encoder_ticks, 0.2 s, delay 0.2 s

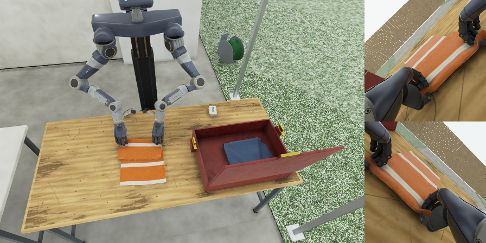R joints 66 49 -114 98 6 -50 62, 490 -185 17, 12 1 -99, 99 4 12, 14, tips 16 37 121, 21 63 124, 4 68 124, -13 67 122, -27 69 109. L joints 31 48 -100 85 10 -52 60, 516 17 18, 11 -3 -99, -95 31 -11, 16, tips 16 -37 122, 21 -66 124, 4 -69 124, -12 -67 122, -27 -70 110. Torso joints 612. Base. Camera 1314 9 1262, -59 13 -80, 18 98 3
2802,2604,748,3162,2119,1484,2752,14,16,37,121,21,63,124,4,68,124,-13,67,122,-27,69,109,2398,2592,914,3016,2165,1456,2736,16,16,-37,122,21,-66,124,4,-69,124,-12,-67,122,-27,-70,110,612,0,0,2048

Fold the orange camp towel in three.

2786,2615,751,3154,2127,1484,2762,0,19,64,109,20,44,117,4,55,121,-13,60,122,-27,63,109,2391,2595,919,3007,2172,1460,2733,0,18,-55,116,20,-53,121,4,-62,123,-12,-64,122,-27,-64,110,612,0,0,2048
